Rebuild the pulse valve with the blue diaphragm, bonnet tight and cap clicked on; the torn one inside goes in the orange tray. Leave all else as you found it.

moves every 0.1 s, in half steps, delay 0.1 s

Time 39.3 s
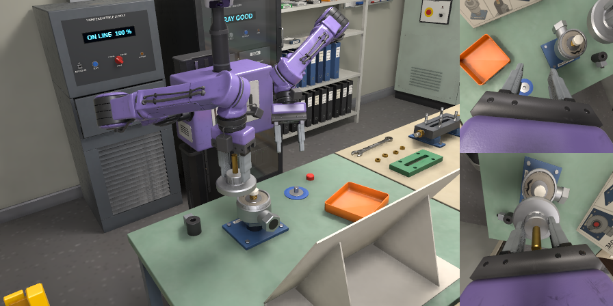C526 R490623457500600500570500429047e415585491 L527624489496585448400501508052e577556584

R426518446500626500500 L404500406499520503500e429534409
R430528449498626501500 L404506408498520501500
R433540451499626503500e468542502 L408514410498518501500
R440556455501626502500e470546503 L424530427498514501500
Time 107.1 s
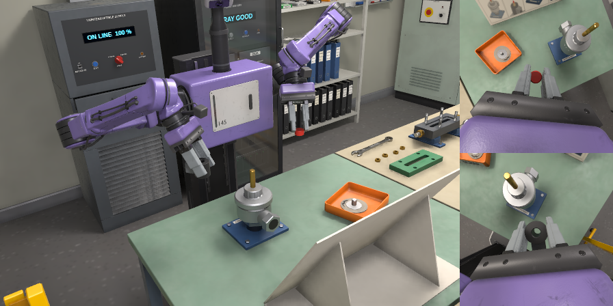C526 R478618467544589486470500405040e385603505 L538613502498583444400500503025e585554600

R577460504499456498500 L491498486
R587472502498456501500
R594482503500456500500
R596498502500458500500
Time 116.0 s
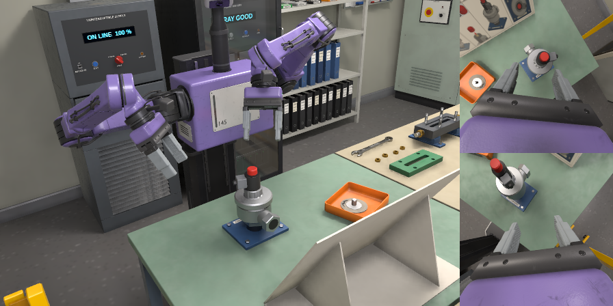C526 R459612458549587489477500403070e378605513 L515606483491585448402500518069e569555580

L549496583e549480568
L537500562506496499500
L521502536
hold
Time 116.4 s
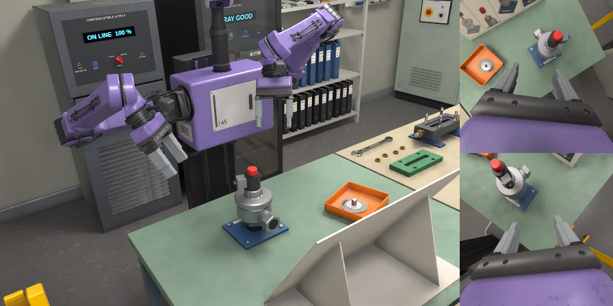C526 R459612458549587489477500403070e378604513 L522605496492586450401500515069e576552590

L502502504
hold
hold
hold
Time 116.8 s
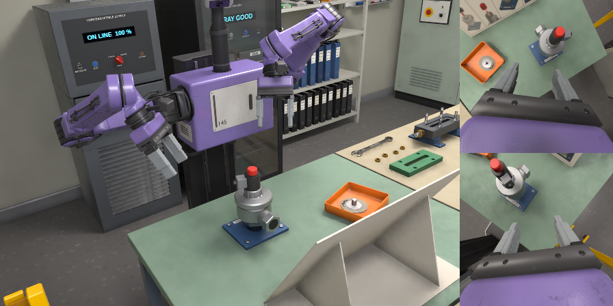C526 R459612457549587489477500403070e378604513 L522606496492587451401500515069e576552590

hold
hold
hold
hold
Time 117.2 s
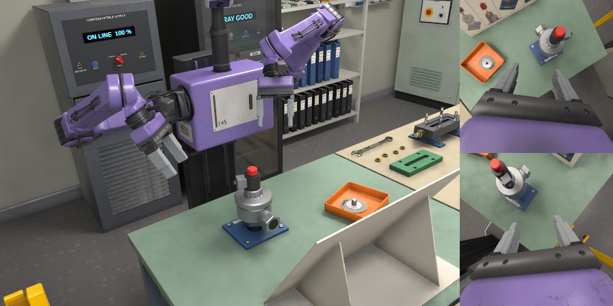C526 R459612457549587489477500403070e378604513 L522606496492587451401500515069e576552590

hold
hold
hold
hold
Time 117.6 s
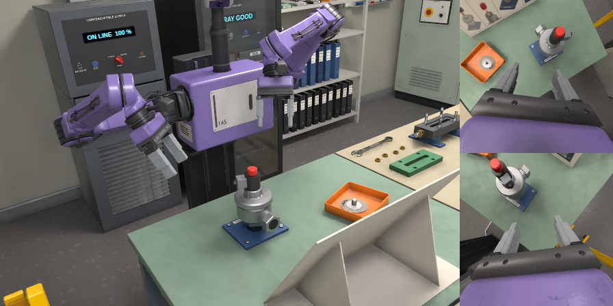C526 R459612457549587489477500403070e378604513 L522606496492587451401500515069e576552590

done
